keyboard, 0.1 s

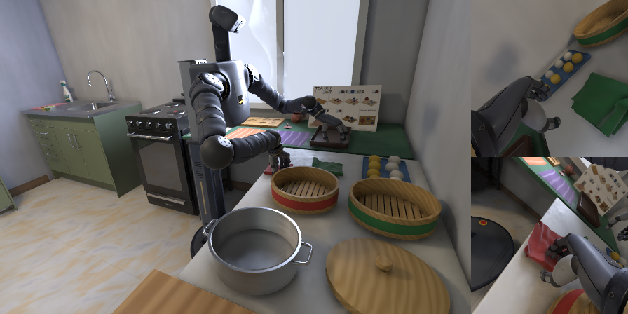R 143 500 959, 0 100 0, 43 0 90, 34, tips 15 22 124, 21 72 126, 4 72 125, -13 72 122, -28 74 110. L 438 417 1079, 16 98 -13, -75 20 63, 50, tips 15 -14 124, 21 -79 125, 4 -80 125, -13 -80 122, -28 -82 110. Base. Camera 521, -3 39 92, 100 8 0

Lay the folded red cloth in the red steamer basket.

R> f1
